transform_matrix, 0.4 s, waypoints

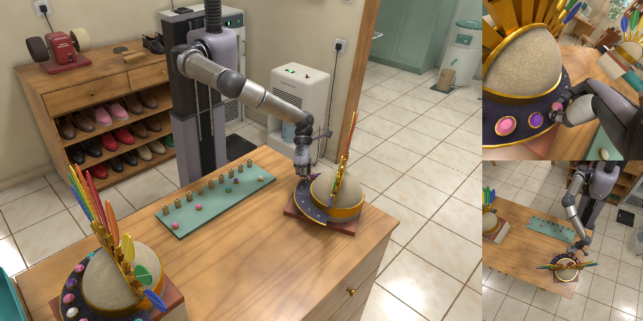R 591 -44 79, 24 10 -96, 37 -93 0, 10, tips 13 23 105, 13 54 106, 5 38 55, -8 35 49. Base. Camera 1130 -860 839, -60 55 -58, 68 73 -1
matrix: 0.897 0.369 0.243 0.591 0.355 -0.930 0.098 -0.044 0.262 -0.001 -0.965 0.079; gripper: 0.010; thumb: 0.013 0.023 0.105; index: 0.013 0.054 0.106; middle: 0.005 0.038 0.055; ring: -0.008 0.035 0.049
base: 0.000 0.000 0.000

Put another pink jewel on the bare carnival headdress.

matrix: 0.897 0.369 0.243 0.593 0.355 -0.930 0.098 -0.045 0.262 -0.001 -0.965 0.071; gripper: 0.000; thumb: 0.013 0.027 0.104; index: 0.013 0.049 0.104
